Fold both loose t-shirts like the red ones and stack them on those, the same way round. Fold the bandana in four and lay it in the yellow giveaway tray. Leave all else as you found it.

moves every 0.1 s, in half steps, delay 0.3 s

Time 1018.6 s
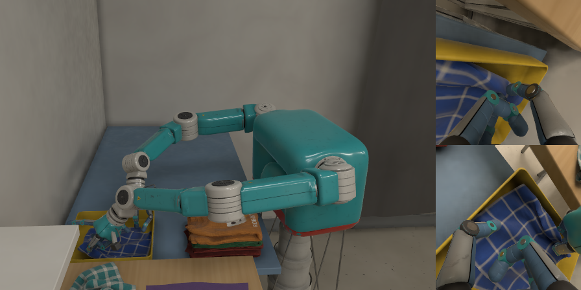C522 R446683509509579439401499484033t500477623i483500579m500523623r402500606e478628603 L418685486441581495476477406000t500505621i483500579m500491623r402500606e514625461

R507500497501498491500
R507498497500496494500
R508498499500496494500
R510498498501498491500
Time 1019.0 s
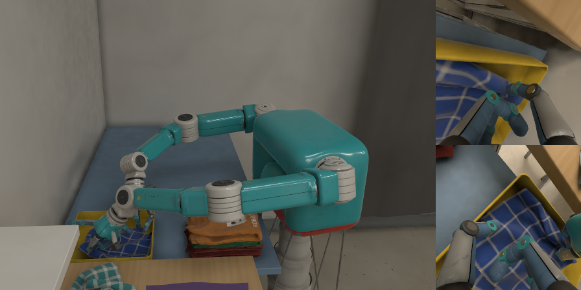C522 R447683509515579440402505482033t500477623i483500579m500523623r402500606e478629600 L418685486441581495476477406000t500505621i483500579m500491623r402500606e514625461

R509498496501498491500
hold
hold
hold
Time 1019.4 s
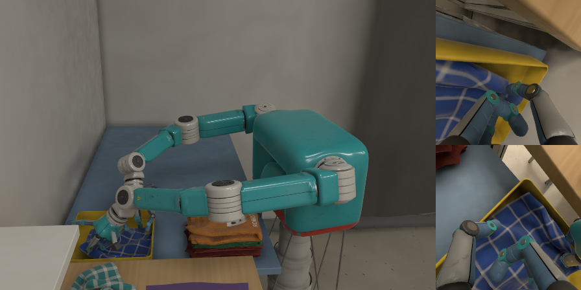C522 R449683508521578442403511480033t500477623i483500579m500523623r402500606e479630598 L418685486441581495476477406000t500505621i483500579m500491623r402500606e514625461

Lt500512502m500493500
hold
Lt500512501m500493500
Lt500512500m500493499
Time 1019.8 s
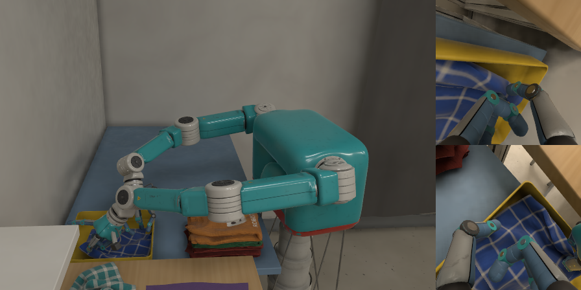C522 R450683508523578442403513479033t500477623i483500579m500523623r402500606e480630597 L418685486441581495476477406001t500505621i483500579m500491623r402500606e514625461

Lt500512500m500492500
Lt500507499m500493501
Lt500502498m500495501
hold
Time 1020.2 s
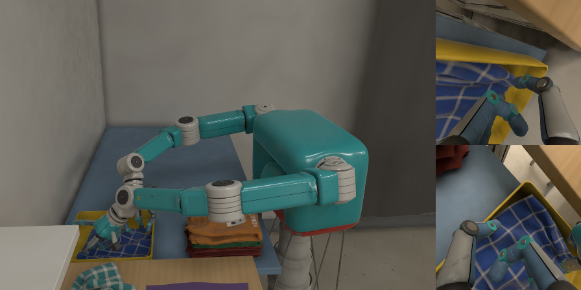C522 R450683508523578442403513479033t500477623i483500579m500523623r402500606e480630597 L418685486441581495476477406025t500521622i483500579m500483622r402500606e514625461

Lt500501500
Lt500505503
hold
hold
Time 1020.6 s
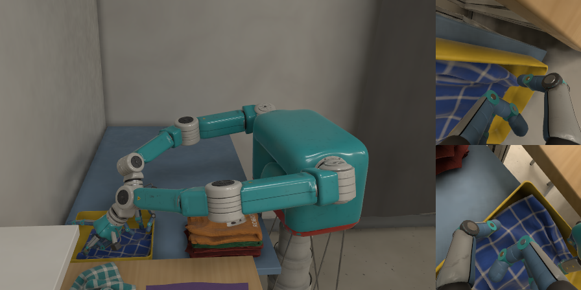C522 R450683508523578442403513479033t500477623i483500579m500523623r402500606e480630597 L418685486441581495476477406035t500526621i483500579m500477623r402500606e514625461

Rt500509500m500493501
Rt500512500
Rm500493501
Rm500492499
Rm500493499
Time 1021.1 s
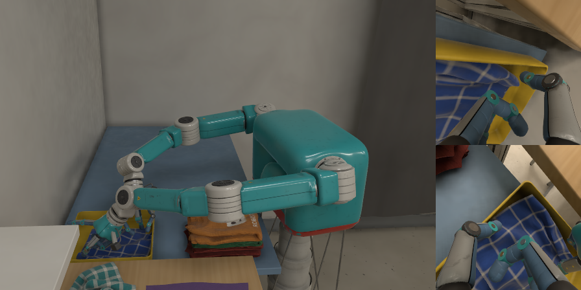C522 R450683508523578442403513479022t500483624i483500579m500519624r402500606e480630597 L418685486441581495476477406040t500530624i483500579m500477623r402500606e514625461

hold
Rm500497499
Rt500501499
Rt500503498
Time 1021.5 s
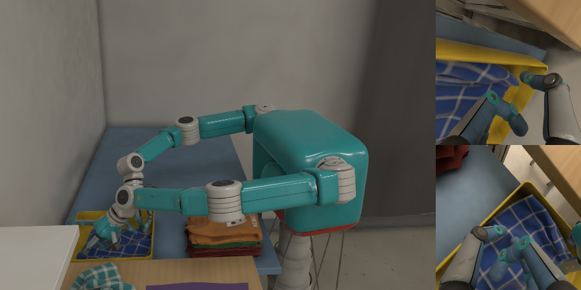C522 R450683508523578442403513479010t500488624i483500579m500512624r402500606e480630597 L418685486441581495476477406040t500530624i483500579m500477623r402500606e514625461

Rt500503497
hold
Rt500501498
Rt500501499
R501496502496500500500 L503490501
R501494504491498499500 L504480500
R503492507487498499500 L504474500
R505490509485496499500 L505474502503502501500
